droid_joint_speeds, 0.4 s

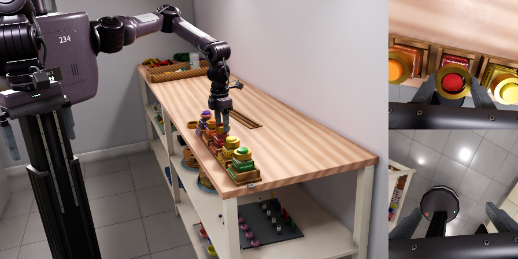R joints -40 140 51 107 -76 33 149, 464 -216 360, 0 0 -100, 0 -100 0, 110. L joints 66 101 -90 107 -66 -2 162, 302 512 116, 0 0 -100, 92 -40 0, 56. Torso joints 861. Base. Camera 1210 -482 639, -68 63 -36, 71 70 -10

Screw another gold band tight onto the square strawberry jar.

[0.00, 0.00, 0.00, 0.00, 0.00, 0.00, 0.00, 0.00, 0.17, 0.00, -0.21, 0.01, 0.04, -0.04, 0.23, 0.58, 0.001, 0.000, 0.000, 0.000]
